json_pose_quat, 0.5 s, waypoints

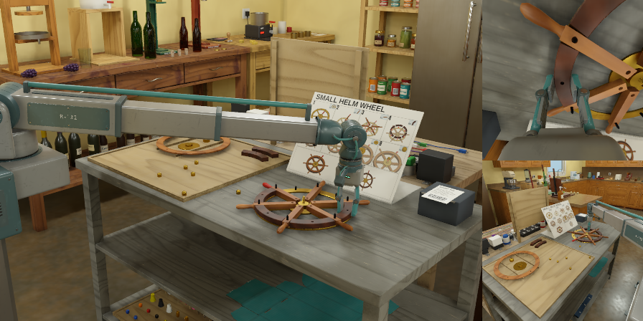R 722 -667 25, 0 0 -100, -32 95 0, 28. Camera -557 -1486 703, 67 66 -33, 70 -72 0
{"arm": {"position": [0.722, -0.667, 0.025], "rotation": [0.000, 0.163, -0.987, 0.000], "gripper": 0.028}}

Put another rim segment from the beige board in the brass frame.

{"arm": {"rotation": [0.000, 0.159, -0.987, 0.001], "gripper": 0.042}}
